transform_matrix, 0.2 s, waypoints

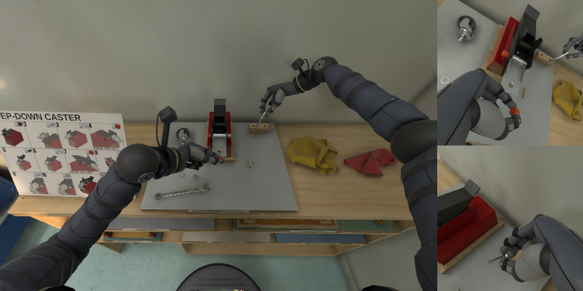R 660 -177 171, -39 42 -82, 87 47 -17, 6, tips 15 36 124, 24 55 125, 6 58 126, -10 42 57, -21 41 52. L 420 4 201, 5 -88 -46, -82 -30 48, 3, tips 15 -33 124, 16 -56 125, 7 -45 63, -10 -42 56, -22 -42 51. Base. Head 0 50. Camera 127 1 606, 64 0 -77, 0 -100 0
right matrix: -0.317 0.866 -0.387 0.660 0.778 0.471 0.417 -0.177 0.543 -0.169 -0.822 0.171; gripper: 0.006; thumb: 0.015 0.036 0.124; index: 0.024 0.055 0.125; middle: 0.006 0.058 0.126; ring: -0.010 0.042 0.057; little: -0.021 0.041 0.052
left matrix: 0.565 -0.824 0.051 0.420 -0.358 -0.300 -0.884 0.004 0.744 0.481 -0.464 0.201; gripper: 0.003; thumb: 0.015 -0.033 0.124; index: 0.016 -0.056 0.125; middle: 0.007 -0.045 0.063; ring: -0.010 -0.042 0.056; little: -0.022 -0.042 0.051
base: 0.000 0.000 0.000
head: 0.000 0.872

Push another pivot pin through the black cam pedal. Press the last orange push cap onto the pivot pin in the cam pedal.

right matrix: -0.071 0.900 -0.430 0.649 0.749 0.332 0.573 -0.169 0.658 -0.282 -0.698 0.173; gripper: 0.000; thumb: 0.015 0.048 0.120; index: 0.023 0.050 0.124; middle: 0.006 0.050 0.122; ring: -0.010 0.042 0.056
left matrix: 0.612 -0.788 0.069 0.457 -0.142 -0.195 -0.970 0.040 0.778 0.584 -0.231 0.201; gripper: 0.000; thumb: 0.017 -0.050 0.118; index: 0.019 -0.040 0.118; middle: 0.007 -0.045 0.062; ring: -0.010 -0.043 0.056; little: -0.021 -0.041 0.051
head: -0.003 0.872
